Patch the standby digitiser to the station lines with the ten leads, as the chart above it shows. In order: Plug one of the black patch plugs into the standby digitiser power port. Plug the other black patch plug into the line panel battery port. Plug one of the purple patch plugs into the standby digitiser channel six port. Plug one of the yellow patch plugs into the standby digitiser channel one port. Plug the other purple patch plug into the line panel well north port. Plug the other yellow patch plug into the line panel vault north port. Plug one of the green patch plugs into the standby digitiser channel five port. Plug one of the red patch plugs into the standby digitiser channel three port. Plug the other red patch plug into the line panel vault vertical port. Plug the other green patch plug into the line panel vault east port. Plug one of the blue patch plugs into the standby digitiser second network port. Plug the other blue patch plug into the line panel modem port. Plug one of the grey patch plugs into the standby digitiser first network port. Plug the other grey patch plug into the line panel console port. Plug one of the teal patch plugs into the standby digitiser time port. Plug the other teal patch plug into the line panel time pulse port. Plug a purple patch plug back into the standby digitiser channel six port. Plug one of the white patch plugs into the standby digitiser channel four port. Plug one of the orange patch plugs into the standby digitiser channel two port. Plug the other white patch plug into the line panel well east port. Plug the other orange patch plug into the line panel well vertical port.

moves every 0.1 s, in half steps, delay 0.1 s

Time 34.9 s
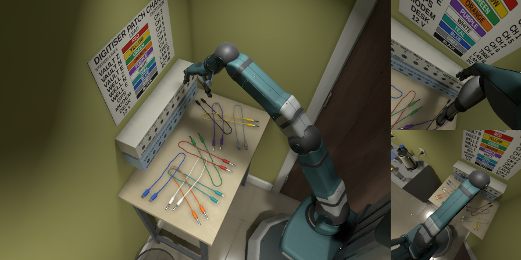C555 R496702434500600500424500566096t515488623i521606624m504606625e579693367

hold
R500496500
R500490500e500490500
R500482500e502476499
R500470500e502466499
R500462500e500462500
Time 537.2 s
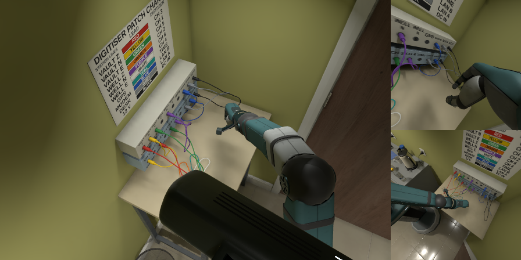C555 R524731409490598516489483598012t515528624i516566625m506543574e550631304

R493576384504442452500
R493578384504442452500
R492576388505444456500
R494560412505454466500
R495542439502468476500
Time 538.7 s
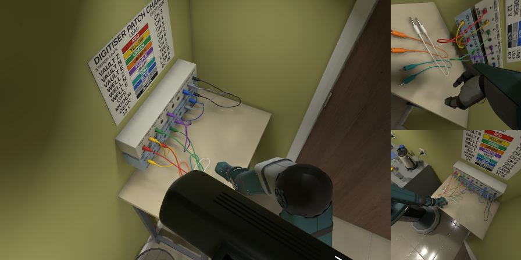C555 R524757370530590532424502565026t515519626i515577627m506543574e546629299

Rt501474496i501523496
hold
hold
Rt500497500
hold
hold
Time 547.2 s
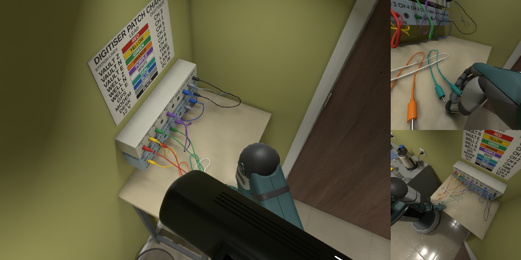C555 R515792358448584516529500596009t518529606i518564607m506543575e534662331

Rt500497500i501495500
Rt500498500i500499500
Rt500501499i500499499m500500499
Rt500506499i500497498m500500497
Rt500507498i501495497
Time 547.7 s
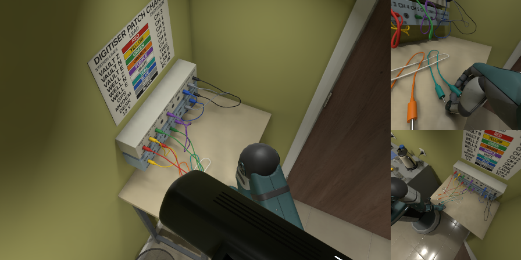C555 R515792358448584516529500596008t518528606i518560608m506543575e534662331

Rm500500497
Rt501505499i501495499m500500497
Ri501495499m500500497
Rm500500497
Rt501505498i501494497m500500497
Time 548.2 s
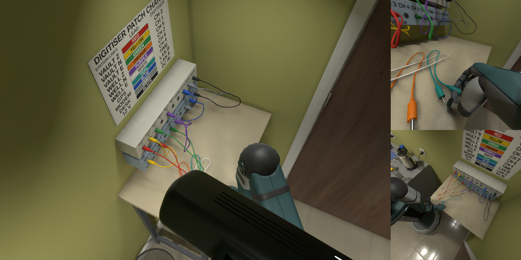C555 R515792358448584516529500596002t518533606i519558608m506543570e534662331

Rt500505498i501493497m500500497
Rm500500497
hold
Rm500500497
R503500511499494489500
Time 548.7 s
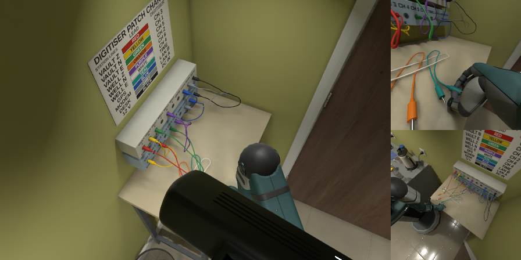C555 R515792358448584516529500596002t518534606i519558608m506544565e534662331

R510500532493482471500
R515500545491472463500m500502499
R518498548494468461500
R518498548495466462500
R518500548497462462500
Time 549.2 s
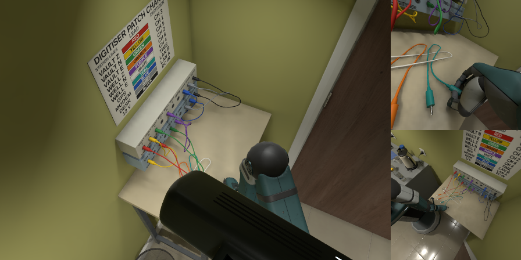C555 R519792366468595504511499599002t518534606i519557608m506545563e538656328

R518500548501460463500
R520500551505460466500
R520500551507460467500
R518500548509460467500
R519500546512460468500
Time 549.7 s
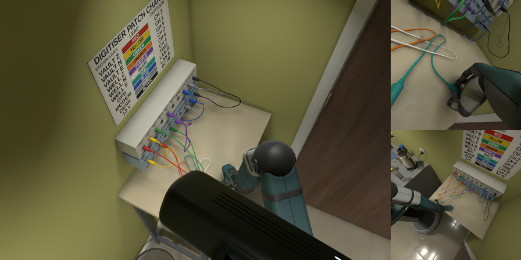C555 R525792379502600501473500596002t518534606i519557608m506545563e541655328

R519500546517460467500
R518500548519460468500
R518502548521462468500
R519502546525464467500
R519502546529466468500
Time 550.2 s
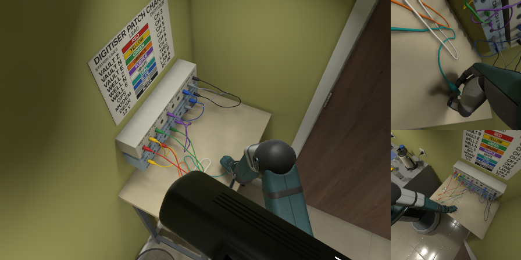C555 R530791393528594522439500579002t518534606i519557608m506545563e543658331

R519502546533468469500
R519502546537472468500
R516504535529480476500
R508504517515492489500
hold
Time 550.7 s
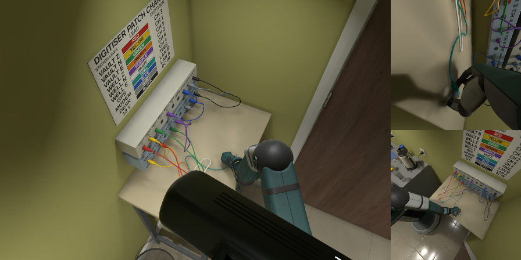C555 R535790406541573555420500560003t518534606i519558608m506545563e544665336

hold
R502502501500500500500
hold
hold
R508500508510496492500
